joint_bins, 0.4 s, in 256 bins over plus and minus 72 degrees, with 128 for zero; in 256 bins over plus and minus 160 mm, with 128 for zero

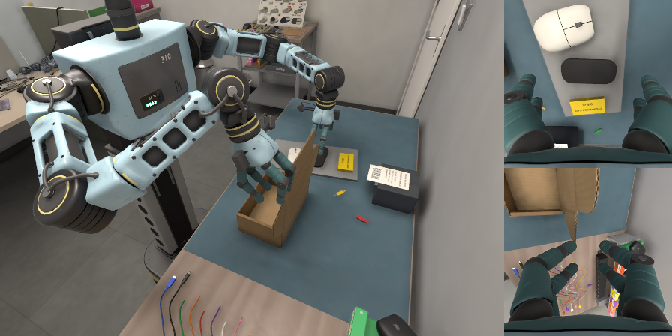R joints 73 31 -56 102 60 -104 51, 542 -115 1071, 38 4 -93, 92 10 38, 30, tips 19 -23 131, 19 23 131, -19 24 131, -19 -23 131. L joints 56 61 -62 98 74 -89 -48, 478 326 894, 0 0 -100, -16 99 0, 112, tips 18 76 125, 19 -76 125, -19 -76 125, -19 76 125. Torso joints 712. Base. Camera 727 -430 1467, -44 60 -67, 83 55 -6

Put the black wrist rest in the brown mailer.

128 128 128 128 128 128 128 69 128 128 128 128 128 128 128 128 128 128 128 128 122 125 125 121 123 137 124 255 128 128 128 128 128 128 128 128 128 128 128 128 128 128 128 128
